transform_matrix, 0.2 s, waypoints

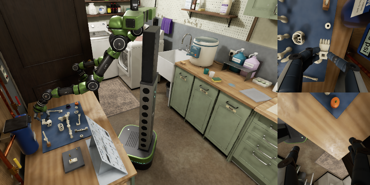R 559 39 160, 0 0 -100, 100 0 0, 126, tips 0 -75 146, 12 74 147, -12 74 147. L 621 575 155, 6 7 -100, 69 72 9, 17, tips 0 17 144, 12 -17 146, -12 -17 146. Base. Camera -373 1270 1069, 23 -80 -55, -96 -28 2
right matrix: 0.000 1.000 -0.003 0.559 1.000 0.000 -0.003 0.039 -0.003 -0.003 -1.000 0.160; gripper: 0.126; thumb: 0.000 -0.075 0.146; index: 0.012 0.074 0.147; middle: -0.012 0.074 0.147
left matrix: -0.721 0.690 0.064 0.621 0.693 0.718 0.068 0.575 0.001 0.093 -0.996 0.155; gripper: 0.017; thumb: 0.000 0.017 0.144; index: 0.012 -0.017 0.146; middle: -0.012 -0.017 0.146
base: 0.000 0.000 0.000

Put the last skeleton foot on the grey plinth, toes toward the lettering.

right matrix: 0.000 1.000 -0.001 0.559 1.000 0.000 -0.001 0.039 -0.001 -0.001 -1.000 0.161
left matrix: -0.729 0.682 0.061 0.614 0.685 0.726 0.061 0.573 -0.002 0.086 -0.996 0.156; gripper: 0.002; thumb: 0.000 0.002 0.138; index: 0.012 -0.003 0.142; middle: -0.012 -0.004 0.142
base: 0.000 0.001 0.000
